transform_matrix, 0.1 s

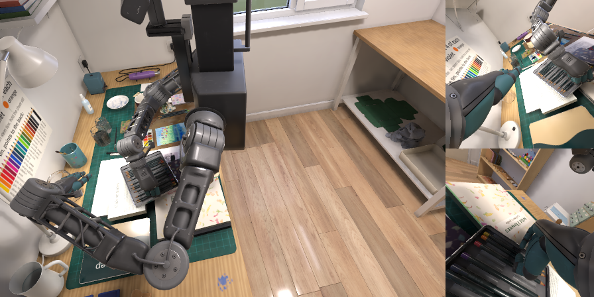R 282 188 807, 1 1 -100, -52 85 1, 5, tips 17 32 106, 18 62 108, 6 43 73, -10 41 65. L 450 332 991, -1 0 -100, -35 94 0, 30, tips 56 -104 74, 27 -143 97, 4 -154 102, -18 -145 98. Base. Camera -42 733 1678, 4 -67 -75, -100 -1 -5
right matrix: -0.853 -0.523 0.006 0.282 -0.522 0.853 0.015 0.188 -0.013 0.009 -1.000 0.807; gripper: 0.005; thumb: 0.017 0.032 0.106; index: 0.018 0.062 0.108; middle: 0.006 0.043 0.073; ring: -0.010 0.041 0.065
left matrix: -0.937 -0.349 -0.009 0.450 -0.349 0.937 0.001 0.332 0.008 0.004 -1.000 0.991; gripper: 0.030; thumb: 0.056 -0.104 0.074; index: 0.027 -0.143 0.097; middle: 0.004 -0.154 0.102; ring: -0.018 -0.145 0.098
base: 0.000 0.000 0.000

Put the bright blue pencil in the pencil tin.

right matrix: -0.859 -0.511 0.010 0.279 -0.511 0.859 0.005 0.156 -0.011 -0.001 -1.000 0.817; gripper: 0.006; thumb: 0.018 0.032 0.106; index: 0.018 0.061 0.108; middle: 0.006 0.043 0.074
left matrix: -0.937 -0.349 -0.009 0.450 -0.349 0.937 0.001 0.331 0.008 0.004 -1.000 0.991; middle: 0.004 -0.154 0.101; ring: -0.018 -0.145 0.097
